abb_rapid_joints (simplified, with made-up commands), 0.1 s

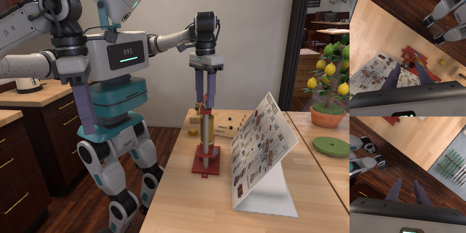R joints 119 72 -95 102 104 -110 -18, 400 -395 349, 1 0 -100, 77 -64 0, 42. L joints 102 4 -87 65 99 -98 -55, 512 -7 297, 0 0 -100, -89 45 0, 52. Torso joints 359. Base. Camera 850 -665 571, -54 74 -41, 82 56 -6
T_ROB_R: MoveAbsJ [119.1,71.7,-94.7,102.0,104.1,-110.1,-17.7], v10, fine, tool0;
T_ROB_R: g_MoveTo 42.0;
T_ROB_L: MoveAbsJ [101.8,4.3,-87.0,65.0,99.2,-98.4,-55.2], v10, fine, tool0;
T_ROB_L: g_MoveTo 51.7;
Set_torso [359.3];
Set_base [0.0,0.0,0.0];

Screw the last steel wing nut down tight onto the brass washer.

T_ROB_L: MoveAbsJ [101.1,4.0,-87.3,64.5,98.6,-97.8,-55.6], v50, fine, tool0;
Set_base [-0.1,0.0,0.0];
